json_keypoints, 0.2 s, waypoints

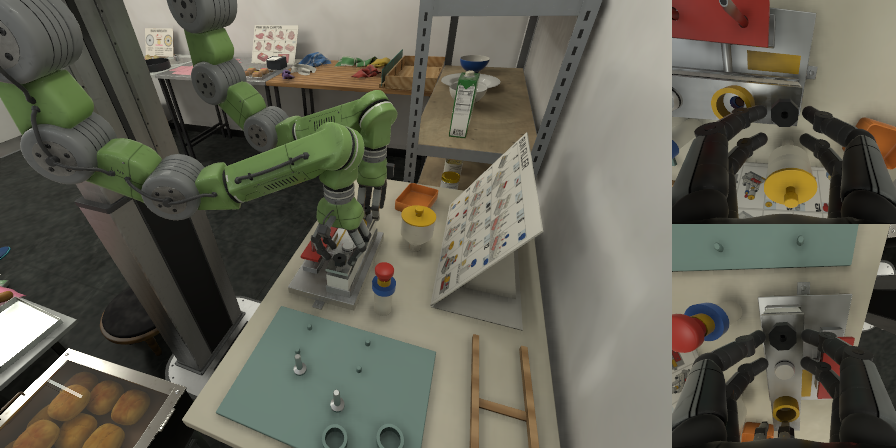R 479 -25 124, 0 0 -100, -100 0 0, 39, tips 18 -28 147, 18 27 146, -18 28 147, -18 -28 146. L 498 153 123, 0 0 -100, -7 100 0, 39, tips 19 28 146, 18 -27 146, -18 -27 146, -18 28 147. Camera 682 -530 633, -31 72 -62, 93 35 -5
{"right": {"points": [479.5, -25.6, 243.6, 508.7, -25.6, 123.5, 449.7, -25.4, 123.7], "thumb": [18.3, -27.7, 146.6], "index": [18.4, 27.3, 146.5], "middle": [-18.4, 27.7, 146.6], "ring": [-18.4, -27.5, 146.3]}, "left": {"points": [498.1, 153.2, 243.1, 495.6, 182.5, 123.2, 499.5, 124.1, 123.1], "thumb": [18.5, 27.6, 146.4], "index": [18.4, -27.0, 146.3], "middle": [-18.4, -27.5, 146.4], "ring": [-18.4, 27.5, 146.7]}}

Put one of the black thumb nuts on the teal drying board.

{"right": {"points": [479.5, -25.6, 243.7, 500.7, -25.6, 123.6, 457.6, -25.5, 123.7], "thumb": [18.3, -17.4, 146.6], "index": [18.4, 17.2, 146.5], "middle": [-18.4, 17.5, 146.5], "ring": [-18.4, -17.9, 146.2]}, "left": {"points": [498.0, 153.1, 243.2, 496.0, 174.8, 123.2, 498.9, 131.7, 123.1], "thumb": [18.5, 18.0, 146.4], "index": [18.4, -17.4, 146.3], "middle": [-18.4, -17.9, 146.4], "ring": [-18.4, 16.9, 146.7]}}
